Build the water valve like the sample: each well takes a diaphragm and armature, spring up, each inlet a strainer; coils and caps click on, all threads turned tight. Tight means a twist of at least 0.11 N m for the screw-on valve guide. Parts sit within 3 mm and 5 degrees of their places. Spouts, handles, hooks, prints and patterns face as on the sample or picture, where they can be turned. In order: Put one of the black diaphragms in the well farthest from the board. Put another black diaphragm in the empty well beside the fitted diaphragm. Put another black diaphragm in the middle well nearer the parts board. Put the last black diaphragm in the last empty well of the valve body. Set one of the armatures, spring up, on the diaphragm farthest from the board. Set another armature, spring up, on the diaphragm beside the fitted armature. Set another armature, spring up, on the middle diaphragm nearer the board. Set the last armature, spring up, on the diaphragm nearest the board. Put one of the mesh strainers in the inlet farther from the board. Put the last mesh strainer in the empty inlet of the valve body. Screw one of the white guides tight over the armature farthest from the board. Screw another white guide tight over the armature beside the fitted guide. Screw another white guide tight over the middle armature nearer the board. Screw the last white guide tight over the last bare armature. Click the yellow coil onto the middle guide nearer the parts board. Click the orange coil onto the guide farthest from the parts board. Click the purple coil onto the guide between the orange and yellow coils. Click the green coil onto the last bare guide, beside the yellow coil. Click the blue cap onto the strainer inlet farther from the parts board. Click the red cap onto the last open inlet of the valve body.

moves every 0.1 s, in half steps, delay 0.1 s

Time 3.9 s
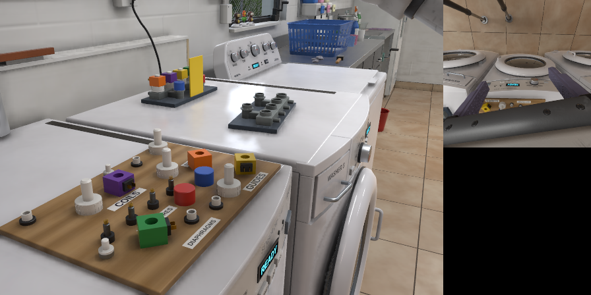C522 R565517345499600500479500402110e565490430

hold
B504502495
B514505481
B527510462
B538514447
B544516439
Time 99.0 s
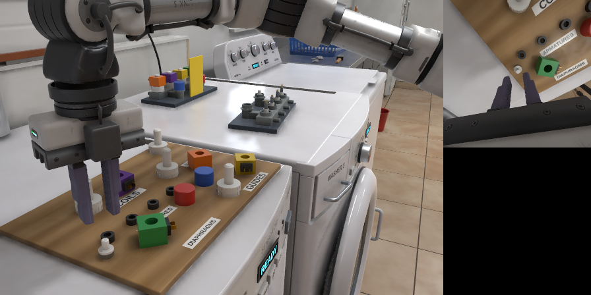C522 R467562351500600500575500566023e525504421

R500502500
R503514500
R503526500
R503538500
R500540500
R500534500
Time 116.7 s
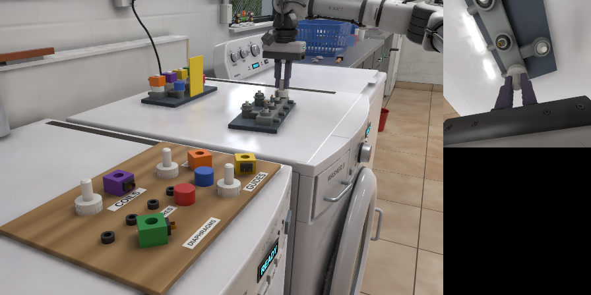C522 R544563533500600500411500545015e620516485

R500502500501610499500
R500502500501612499500
R500502500501612499500
R500502500501610499500
R500502500500610497500
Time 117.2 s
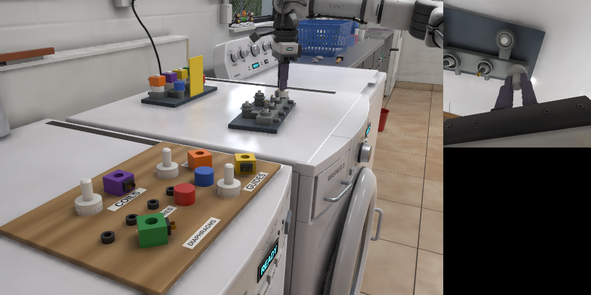C522 R544563533499600500499500600015e620513484

R500502500500612497500
R500502500500612497500
R500502500501610499500
R500502500501610499500
R500502500499612499500
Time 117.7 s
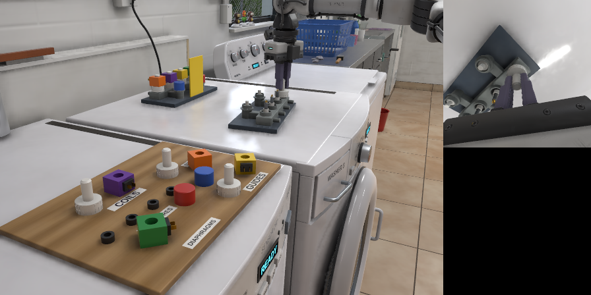C522 R543563533499600500583500556015e620509484

R500502500499612499500
R501502501500612497500
R501502501500610497500
R501502501500610500500
R501502501500612500500
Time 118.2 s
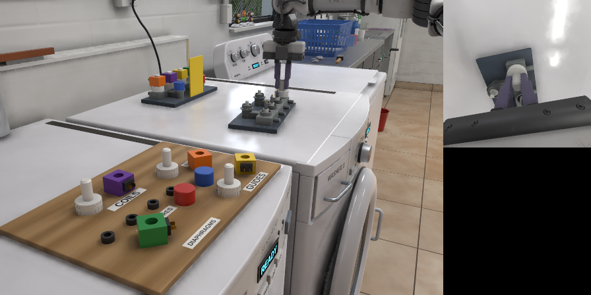C522 R543563532500600500592501461015e619505482

R501502501500612497500e494496500
R501502501499612499500e497506503
R501502501500608500500
R501502501501590499500
R501502501500568500510
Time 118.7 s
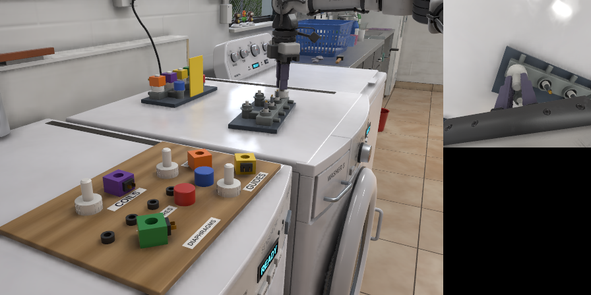C522 R543563533499600500519500402015e618503482

R501502501500544500500
R501502501499524499500
hold
R501502501501496499500
R500500500500474500500
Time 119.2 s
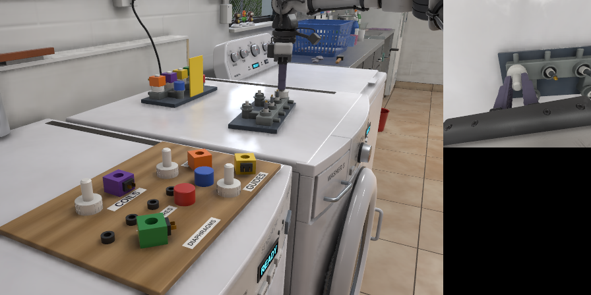C522 R543564533500600499482499402024e617501481

R499498499500450500500
R500500500500424500500
R500502500500406500500
R500500500500396500500
R499498499500394500500
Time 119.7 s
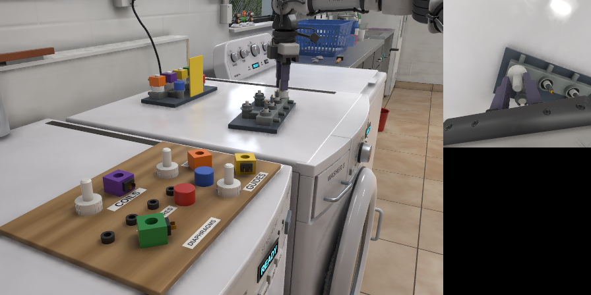C522 R543564533500600500532500405025e618503482

R500500497500394500500
R501502499499396499500
R500500500499396499500
R499500501499394501500
R500500500499394501500
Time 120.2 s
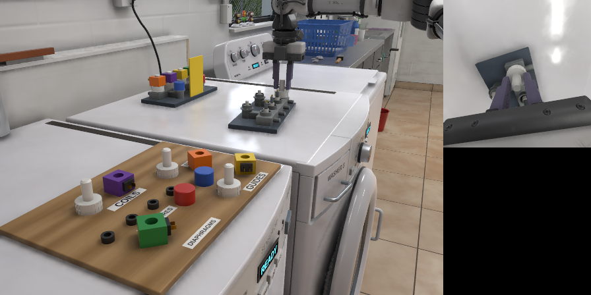C522 R543563533500600500595500470025e619507483

R501500501500394500500
R500500500500394500500
R499500499500396500500
R500500500500396500500
R500500500500394500500
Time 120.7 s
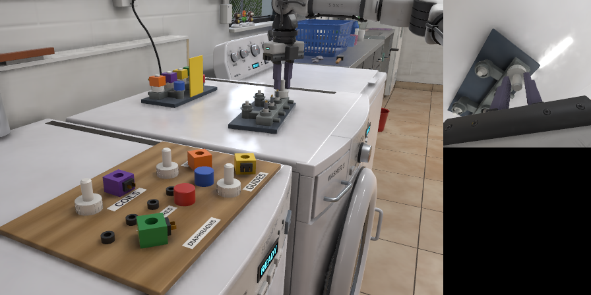C522 R543563533500600500581500559025e620511484

R500500500499394501500
R500500500500394500500
R500500500500396500500
R500500500500398500500
R500502500499414499500
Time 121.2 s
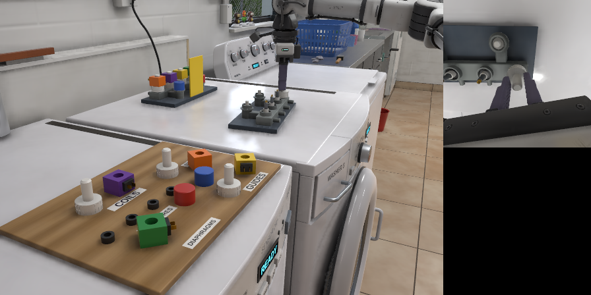C522 R543563533500600501509499600025e620514485

R500500500499432499482
R499500501500456500500
R500500500500476500500
R500500500
hold
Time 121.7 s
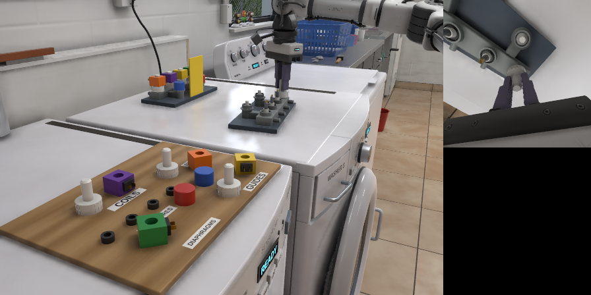C522 R543564533500600500449500586016e620516485

R500500500500500500500
hold
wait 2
R500500500500524500500
R500500500500550500500
R500500500500576500500
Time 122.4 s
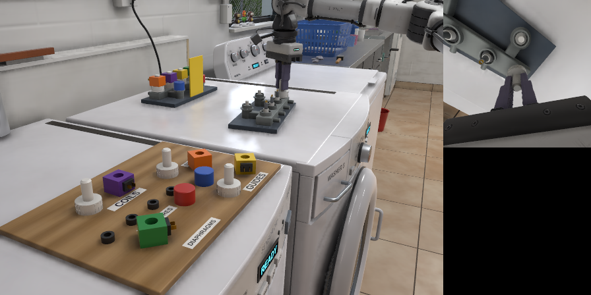C522 R543564533500600500458500591015e620515485

R500500500500594500500
R500500500500604500500
R500500500500606500500
R500500500501606499500e503496497
R500500500501606499500
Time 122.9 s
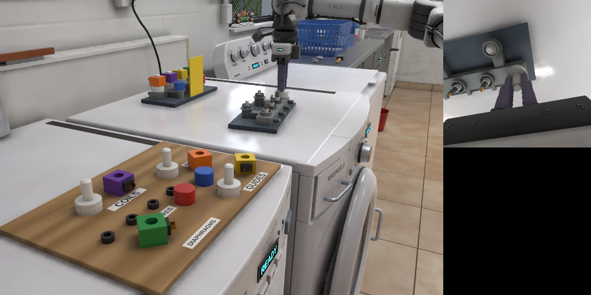C522 R543564533500600500541500591015e620513485

R500500500500606500500
R500500500501606499500
R500500500501606499500
R500500500501606499500
R500500500501606499500
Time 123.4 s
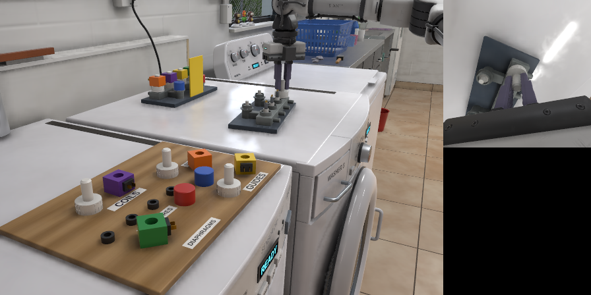C522 R543564533500600500598500521015e620511484

R500500500501606499500
R500500500501606499500
R500500500501606499500
R500500500501606499500
R500500500501604499500
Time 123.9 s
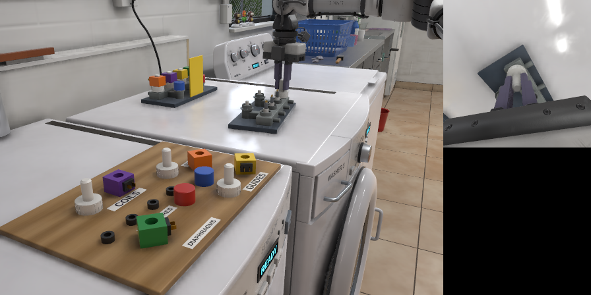C522 R543564533499600500574500433015e619507483

R500500500500606497500
R501500501500602497500
R501500501500588497500
R501500501500568497510
R501500501500544497500
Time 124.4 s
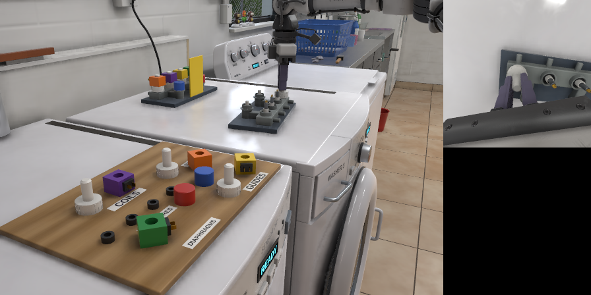C522 R543564533499600500498500400015e618503482

R500500500501524499500
hold
R500500500499496499500
R500500500499474499500
R500500500500450500500
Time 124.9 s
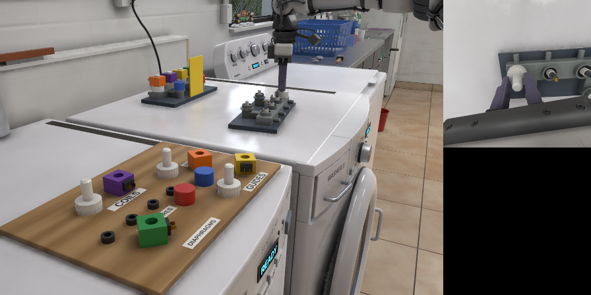C522 R543564533500600500485500401025e618501481

R500500500500424500500
R500500500500406500500
R500500500500396500500
R501500499499394499500
R500500500499396499500
